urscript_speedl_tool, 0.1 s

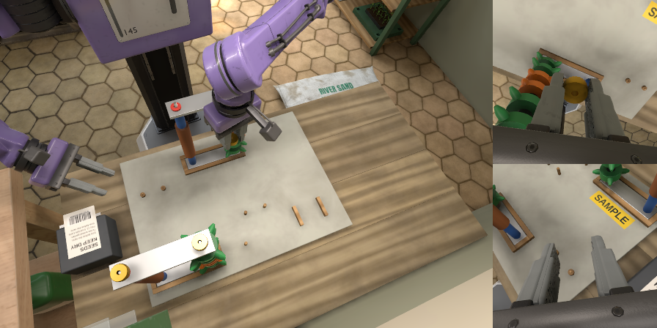R -286 587 206, 75 64 -13, -17 0 -98, 36. L -1 507 283, 0 100 0, -81 0 -58, 26. Base. Camera 786, 5 91 40, 100 -6 0

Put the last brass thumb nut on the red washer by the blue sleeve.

speedl(in_tool([0.000, 0.000, 0.000, 0.00, 0.00, 0.00]), a=5) # right
rq_move(156) # right
speedl(in_tool([-0.138, 0.064, -0.138, 0.00, 0.01, -0.71]), a=5) # left
rq_move(255) # left
set_base([0.000, 0.000, 0.00])
